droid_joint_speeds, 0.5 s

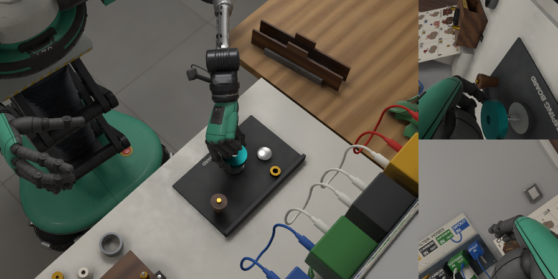R joints 49 27 -13 141 17 -71 98, 512 -100 413, 63 77 -12, 76 -56 33, 96, tips 15 -12 123, 21 106 124, 4 106 125, -13 107 122, -28 104 102. L joints 43 59 -30 117 62 -58 -40, 562 214 74, 52 19 -83, -34 94 0, 35, tips 14 -14 124, 16 -82 125, 6 -45 62, -10 -43 56, -22 -42 51. Torso joints 182. Base. Camera 946 -171 1128, -37 30 -88, 63 78 0

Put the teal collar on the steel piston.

[0.00, 0.00, 0.00, 0.00, 0.00, 0.00, 0.00, 0.00, 0.000, 0.000, 0.000, 0.000, 0.000, 0.000, 0.000, 0.000, 0.000, 0.000, 0.000, 0.000, 0.000, 0.000, 0.000, -0.06, -0.01, -0.04, -0.05, -0.03, 0.04, -0.03, 0.79, 0.000, 0.000, 0.000, 0.000, 0.000, 0.000, 0.000, 0.000, 0.000, 0.000, 0.000, 0.000, 0.000, 0.000, 0.000, 0.000, 0.000, 0.000, 0.000]
